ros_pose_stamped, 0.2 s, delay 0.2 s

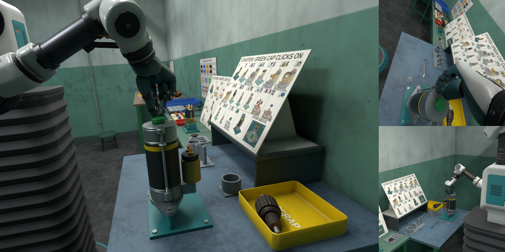R 488 -409 253, 5 -5 -100, 47 88 -2, 0, tips 15 39 124, 24 54 126, 6 54 124, -10 40 61, -21 39 55. Base. Camera 461 -973 361, 18 95 -25, 98 -20 -7
pose: {position: {x: 0.4880, y: -0.4089, z: 0.2525}, orientation: {x: 0.241, y: 0.970, z: -0.017, w: 0.032}}
gripper: {position: 0.0003}
thumb: {thumb_x: 0.0151, thumb_y: 0.0389, thumb_z: 0.1241}
index: {index_x: 0.0236, index_y: 0.0540, index_z: 0.1256}
middle: {middle_x: 0.0062, middle_y: 0.0542, middle_z: 0.1244}
ring: {ring_x: -0.0098, ring_y: 0.0404, ring_z: 0.0611}
little: {little_x: -0.0206, little_y: 0.0392, little_z: 0.0549}
base: {forward: 0.0000, left: 0.0000, turn_left: 0.000}

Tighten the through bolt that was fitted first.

pose: {position: {x: 0.4866, y: -0.4081, z: 0.2512}, orientation: {x: 0.597, y: 0.801, z: 0.001, w: 0.037}}
gripper: {position: 0.0000}
thumb: {thumb_x: 0.0161, thumb_y: 0.0503, thumb_z: 0.1204}
index: {index_x: 0.0220, index_y: 0.0484, index_z: 0.1232}
middle: {middle_x: 0.0060, middle_y: 0.0503, middle_z: 0.1224}
ring: {ring_x: -0.0097, ring_y: 0.0414, ring_z: 0.0568}
little: {little_x: -0.0208, little_y: 0.0399, little_z: 0.0525}
